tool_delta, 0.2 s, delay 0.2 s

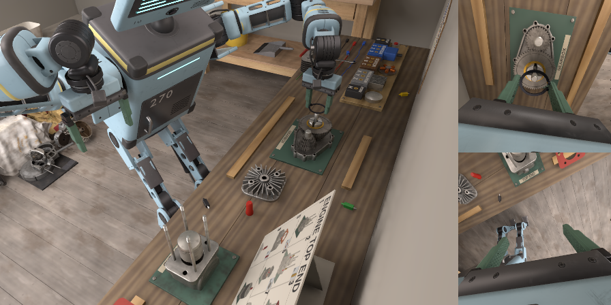R -301 455 594, 0 100 0, -68 0 -73, 110. L 265 646 938, 1 100 1, -80 0 60, 57. Base. Camera 800, -3 67 75, 100 5 0

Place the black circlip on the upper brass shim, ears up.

L500501528500500500486 B500500500
